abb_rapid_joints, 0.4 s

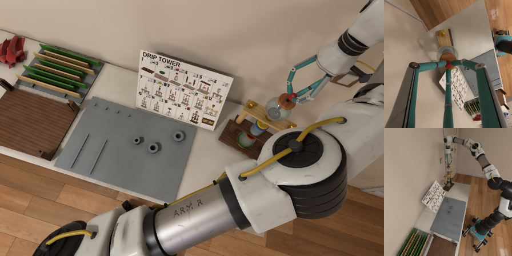R joints 42 126 -83 38 -47 94 32, -40 -880 471, 1 4 -100, 47 88 4, 14, tips 0 -11 199, 12 8 199, -12 8 199. Torso joints 448. Base. Camera -25 -374 1001, 20 -33 -92, -69 -72 10
MoveAbsJ [42.2,126.3,-82.6,37.5,-46.9,94.0,31.9], vmax, fine, tool0;
g_MoveTo 14.0;
Set_thumb [0.0,-11.4,198.6];
Set_index [11.8,7.9,199.3];
Set_middle [-12.1,8.3,199.1];
Set_torso [448.4];
Set_base [0.0,0.0,0.0];

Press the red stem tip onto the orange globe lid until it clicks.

MoveAbsJ [43.6,126.3,-83.7,39.3,-47.4,92.1,32.8], vmax, fine, tool0;
g_MoveTo 0.0;
Set_thumb [0.0,1.9,194.2];
Set_index [-13.2,-3.3,188.3];
Set_middle [12.8,-2.9,188.1];
Set_base [0.0,-0.1,0.0];
